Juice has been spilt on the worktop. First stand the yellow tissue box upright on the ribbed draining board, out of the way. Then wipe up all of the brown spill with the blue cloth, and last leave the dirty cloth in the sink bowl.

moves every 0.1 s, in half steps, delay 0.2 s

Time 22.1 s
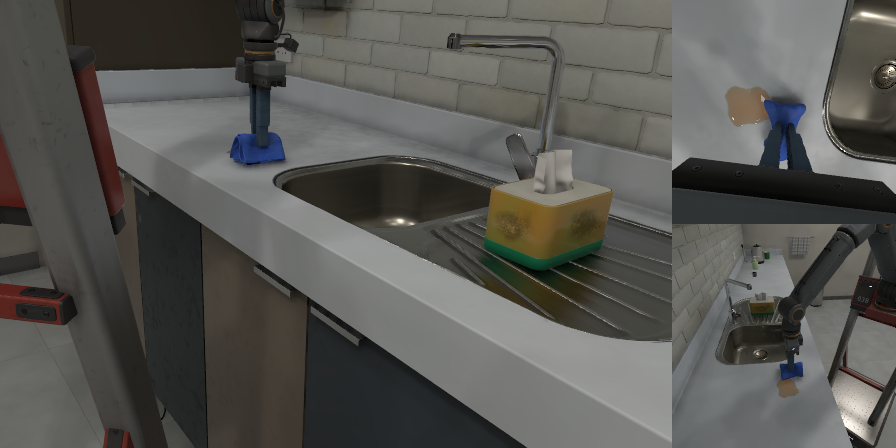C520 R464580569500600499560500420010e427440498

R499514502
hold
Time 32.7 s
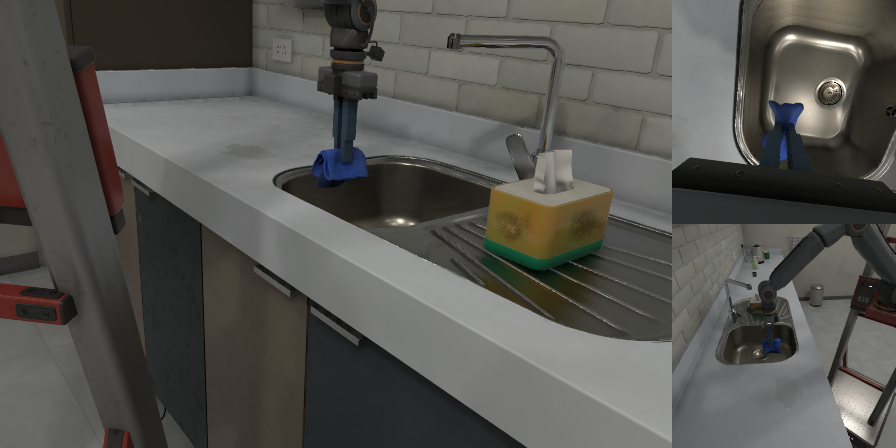C520 R512581541500600499560500420010e451445485

R521598488
R515598492
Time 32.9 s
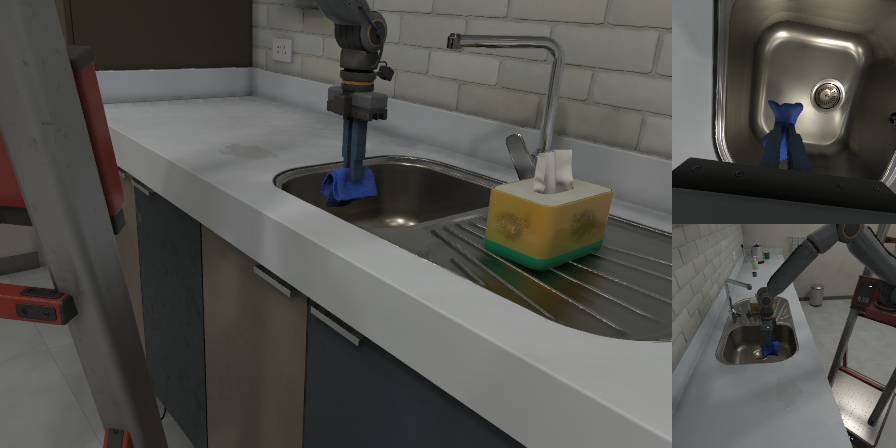C520 R515591539500600499560499420010e455451487

R515598492
R515598492
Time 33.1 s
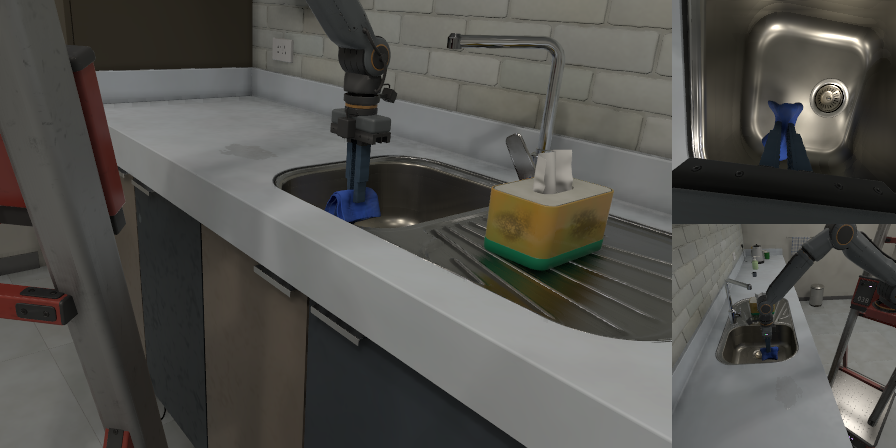C520 R517605538500600499560499420010e459457490

R515590492
R510570495
